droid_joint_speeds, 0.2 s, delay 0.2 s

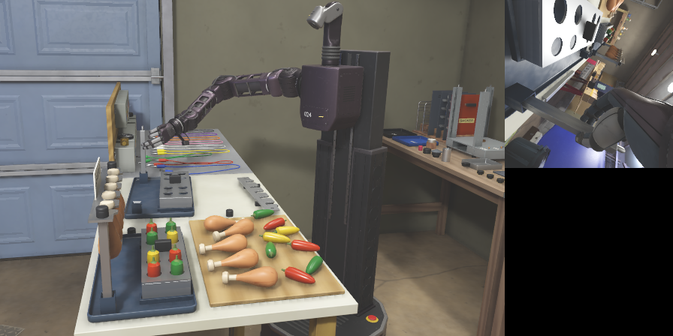R joints 65 77 -89 99 -25 -18 35, 578 -392 145, 78 -51 -36, 55 83 2, 15, tips 12 22 105, 19 49 106, 6 50 106, -8 36 47, -18 35 42. Torso joints 652. Base. Camera 1450 1108 535, -66 -71 -27, -74 68 2

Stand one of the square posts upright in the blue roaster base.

[-0.07, 0.15, -0.02, 0.39, 0.02, -0.25, -0.06, 0.61, 0.002, 0.009, 0.002, 0.001, 0.018, 0.000, 0.000, 0.016, 0.000, 0.000, -0.006, 0.015, 0.002, -0.006, 0.014, 0.000, 0.000, 0.000, 0.00]
